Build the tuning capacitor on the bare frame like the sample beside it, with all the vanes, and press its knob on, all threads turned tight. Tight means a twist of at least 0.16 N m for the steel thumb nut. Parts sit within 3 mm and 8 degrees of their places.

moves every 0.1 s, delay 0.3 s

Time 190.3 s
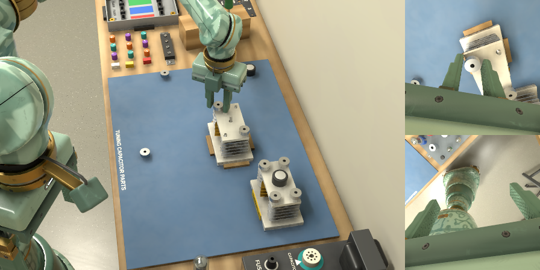C546 R450639339500600500470500405110e393602297 L503724483500600500592500460029e457644532

L500500500500527500500
L500500500500542500500
L500500500500553500500
L500500500500557500500
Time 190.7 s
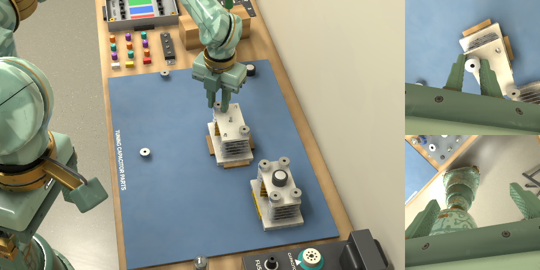C546 R450639339500600500470500405110e393602297 L503724482500600500589500454023e457644532

L500500500500558500493e499499501
L500500500500559500504
L500500500500558500500
L500500501500558500500
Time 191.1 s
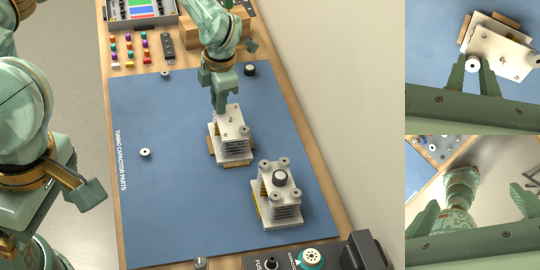C546 R450639339500600500470500405110e393602297 L503724482501600500534500406022e456646532

L500500501500559500500
L500500500500559500500
L500500500500558500500
L500500500500558500500e500499500
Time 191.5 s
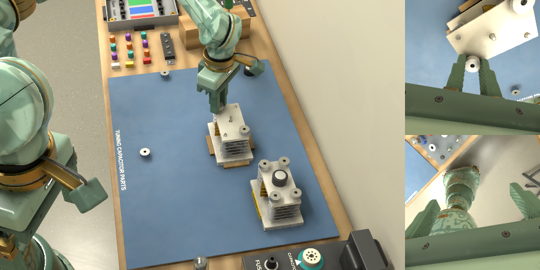C546 R450639338500600500470500405110e393602297 L503724482501600500438500421022e456646532

L500500501500559500500
L500500501500559500500
L500500501500558500500
L500500501500558500500
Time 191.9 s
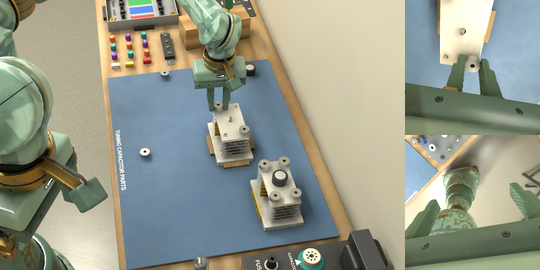C546 R450639338500600500470500405110e393602297 L503724482501600500400501499022e455647533

L500500501500559500500
L500500501500559500500
L500500500500559500500e500501500
L500500500500558500500
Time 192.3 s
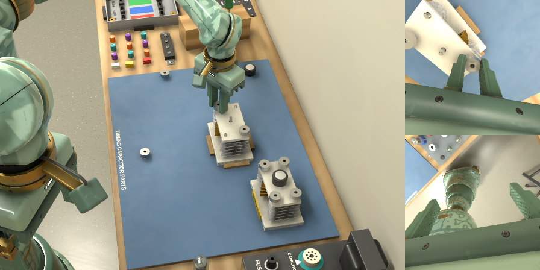C546 R450639338500600500470500405110e393602297 L503724482500600499436501577022e455648533

L500500500500558500500
L500500501500559499500
L500500501500557499500e500500500
L500500501500546500500
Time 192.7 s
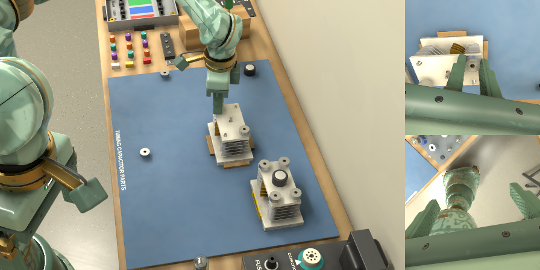C546 R450639339500600500470500405110e393602297 L503724482500600500520500598022e455649533

L500500500500531500510
L500500500500505500507
L500500500500480500500
L499499500500460500500
